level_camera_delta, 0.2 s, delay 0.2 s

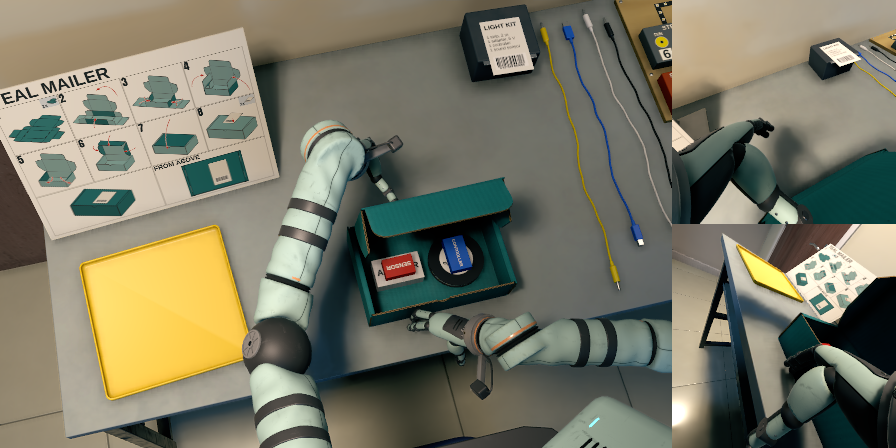R 166 1321 285, -7 99 -8, -78 0 62, 81, tips 13 -11 103, 18 89 104, 4 89 106. L 79 1196 529, 55 78 -28, 22 -47 -86, 81, tips 13 30 89, 18 -110 90, 3 -111 91. Base. Camera 2143, 0 94 35, 100 0 0

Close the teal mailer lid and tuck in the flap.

R500500501500500500500t500500500i500500501m500501500 L511525454479501494500t500501500i500500500m500500500 B500500500
